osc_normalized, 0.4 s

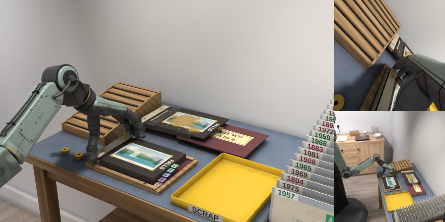R 439 367 35, 20 -18 -96, 73 68 2, 115, tips 20 -25 140, 28 142 140, 5 135 143, -16 133 142. Base. Camera 394 -822 666, 14 90 -41, 99 -17 -2

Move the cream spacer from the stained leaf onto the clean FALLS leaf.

[-0.001, 0.000, 0.003, 0.000, 0.000, 0.000, -1.00, -0.004, -0.051, -0.029, 0.001, 0.038, -0.037, 0.000, 0.049, -0.038, 0.000, 0.047, -0.037, 0.000, 0.000, 0.000]
